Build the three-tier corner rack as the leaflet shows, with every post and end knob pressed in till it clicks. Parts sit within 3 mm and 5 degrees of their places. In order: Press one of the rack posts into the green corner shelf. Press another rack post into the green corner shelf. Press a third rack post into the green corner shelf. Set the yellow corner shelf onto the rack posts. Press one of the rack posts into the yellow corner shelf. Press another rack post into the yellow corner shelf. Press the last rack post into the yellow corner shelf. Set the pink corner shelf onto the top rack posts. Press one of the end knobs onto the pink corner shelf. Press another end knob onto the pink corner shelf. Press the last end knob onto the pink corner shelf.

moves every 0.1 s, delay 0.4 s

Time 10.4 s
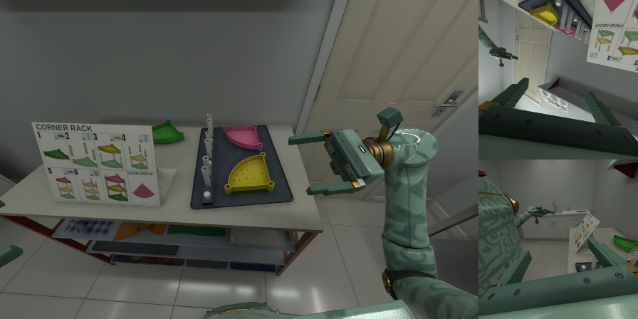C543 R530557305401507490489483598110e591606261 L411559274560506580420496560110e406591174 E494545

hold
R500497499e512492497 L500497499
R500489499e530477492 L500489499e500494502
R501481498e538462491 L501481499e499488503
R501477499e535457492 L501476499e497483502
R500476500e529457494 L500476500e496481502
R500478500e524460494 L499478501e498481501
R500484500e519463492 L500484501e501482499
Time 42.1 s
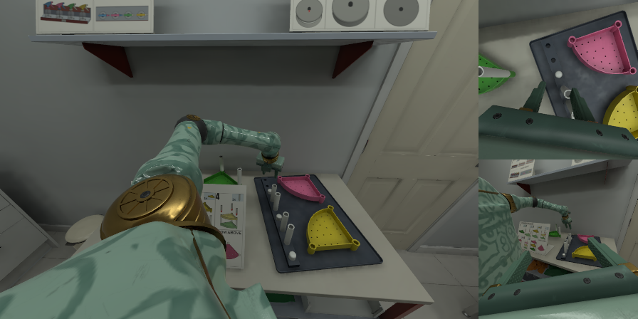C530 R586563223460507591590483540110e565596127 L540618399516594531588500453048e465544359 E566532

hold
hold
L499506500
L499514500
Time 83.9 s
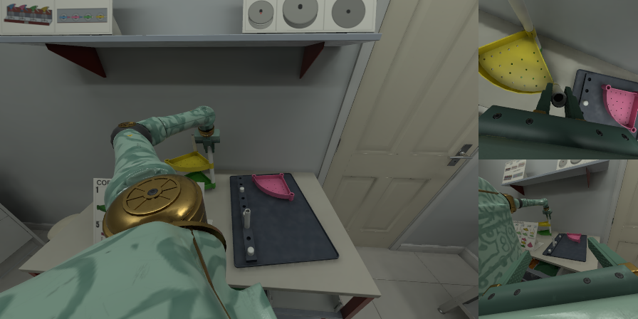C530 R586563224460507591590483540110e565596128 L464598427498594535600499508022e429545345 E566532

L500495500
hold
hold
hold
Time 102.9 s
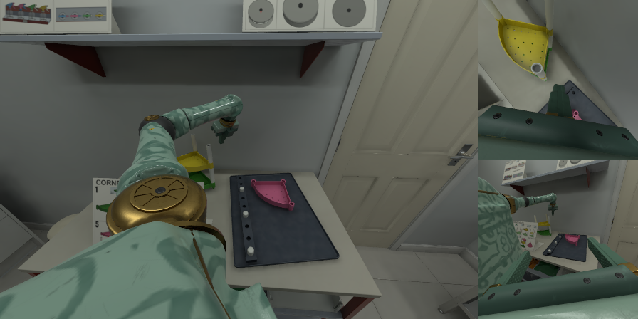C530 R586563223460507591590483540110e565596127 L473583425472589536578499562000e439542350 E566532

L447493500500491500500
L447494501500491500500e489502492
L447495501500491501500e492504493
L449496500500492501500
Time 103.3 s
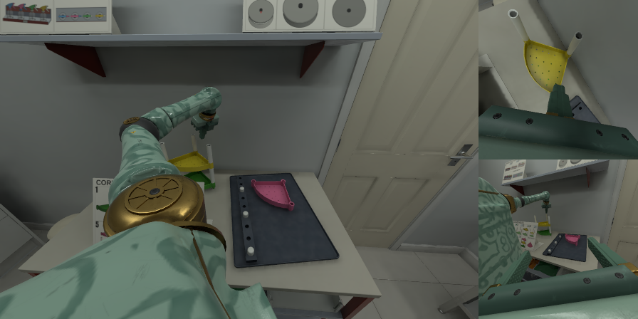C530 R586563223460507591590483540110e565596127 L453578425469589533571499570000e433542347 E566532

L455496500500493501500
L468499500500495501500
L480503500500497501500
L491503500
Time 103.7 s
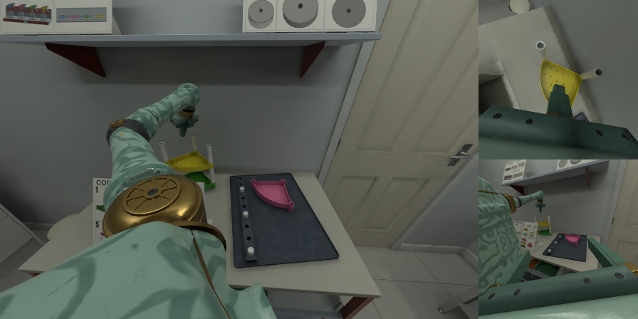C530 R586563223460507591590483540110e565596127 L427575426464589527560500580000e427543343 E566532

hold
hold
hold
hold
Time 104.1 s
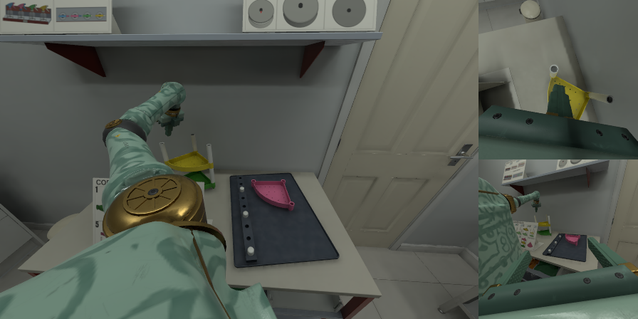C530 R586563223460507591590483540110e565596127 L415575426462589525555500584000e427542342 E566532

hold
L501500500
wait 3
L503497499500500499532
L509496496500501499500
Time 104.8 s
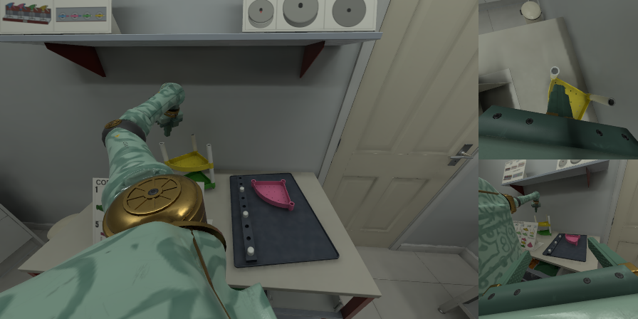C530 R586563223460507591590483540110e565596127 L415576426462589525555500584000e426542342 E566532

L521505491500504500500
L532516486499506500500
L538522482499507499500
L541524481498508498500e490504490
L543525480498509498500e495505496
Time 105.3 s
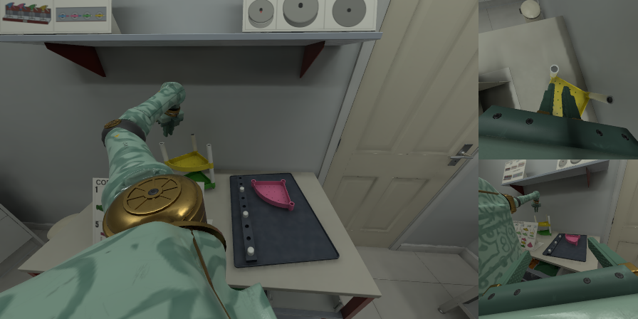C530 R586563223460507591590483540110e565596127 L417575425463589525555500583030e426542342 E566532

L545525480498509498500e497503497
L545525482498508498500e501502501
L544525484498508498500e505502505
L545526486498509498500e509503509
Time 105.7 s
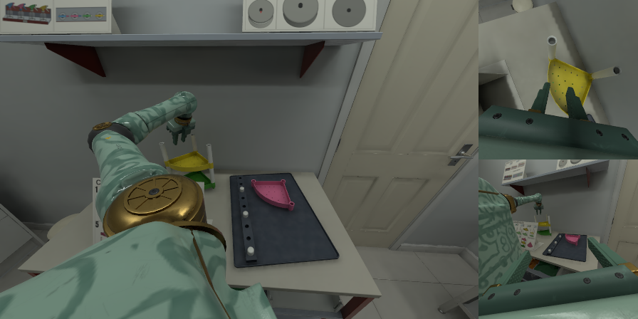C530 R586563223460507591590483540110e565596127 L432583418465589528564500577032e421543337 E566532

L546526488498509499500
L547525491499509498500
L547525494499509498500
L547525497498509499500
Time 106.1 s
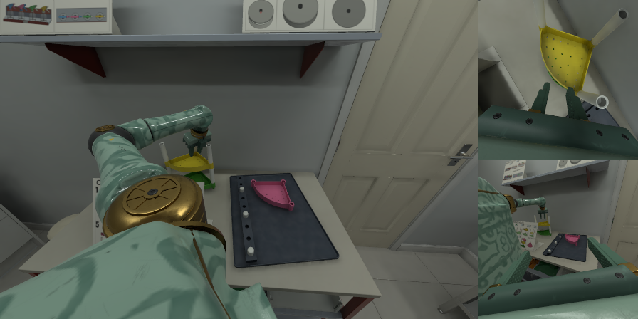C530 R586563223460507591590483540110e565596127 L451594411471591530573501569032e421544338 E566532

L547524499498508499500
L547524502499508498500
L547524504499509498500
L547524506499509499500
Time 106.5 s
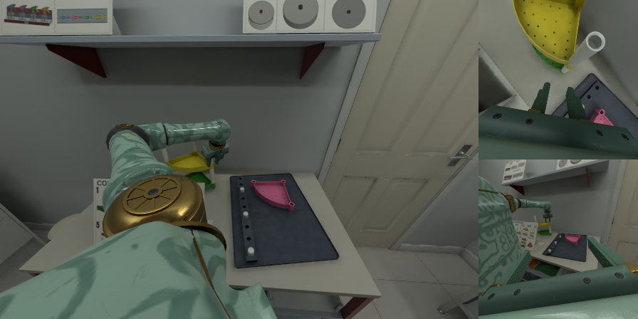C530 R586564224460507591590483540110e565596127 L471606406476592532581501558032e428545344 E566532

L546523508499509499500
L546523509499509498500
L546523509499508498500
L544522509500508499500
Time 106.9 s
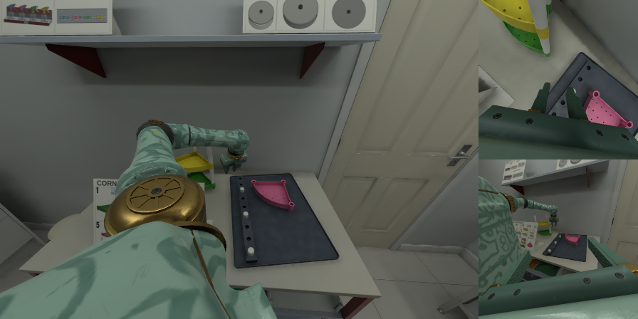C530 R586564224460507591590483540110e565596127 L494619407482593532588501547032e447546354 E566532

L540520508500508499500
L526517505500505499500
L512514503
L503508501501501499500
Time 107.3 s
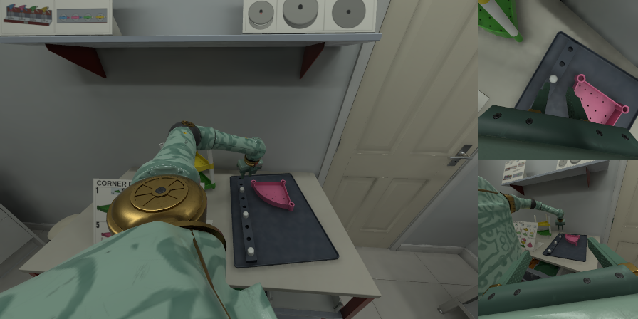C530 R586564223460507591590483540110e565596127 L512628410487594532593501537032e461549358 E566532

hold
L499500500
hold
Re503505501 L500501500e498504501
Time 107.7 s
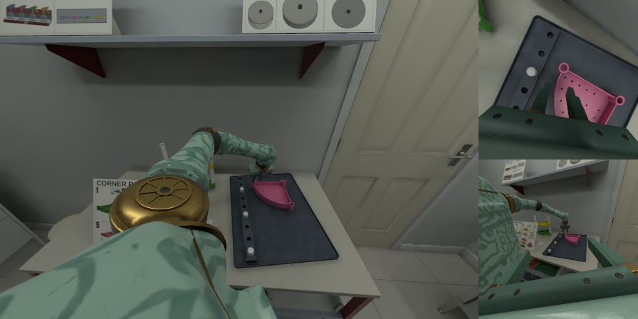C530 R586564223460507591590483540110e565596127 L524636412489594532595500530032e474553359 E566532

L500507500
L499515500
L499523501
L499529500
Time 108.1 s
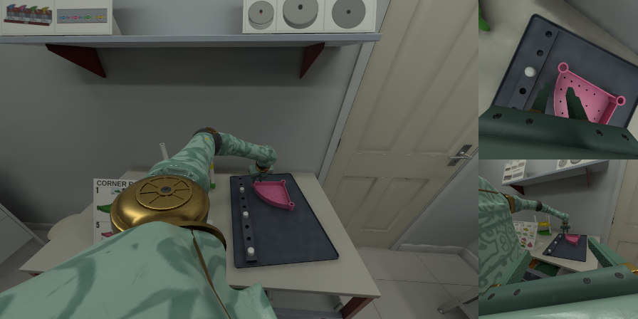C530 R586564223460507591590483540110e565596127 L524637412490594533596500530032e474554359 E566532

L499525500
L500518500500500500500
L500510499
hold
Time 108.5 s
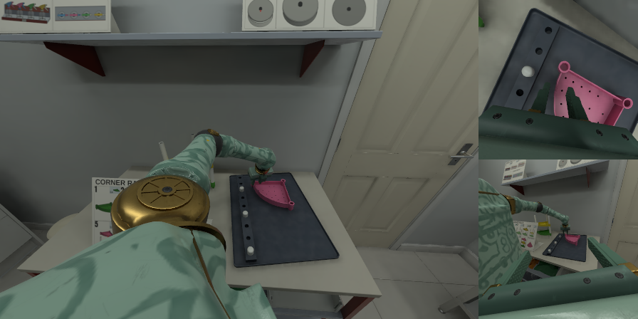C530 R586562223460507591590483540110e565596127 L524642412490594533595500530032e476556359 E566532

hold
L499499500500500500468
hold
hold
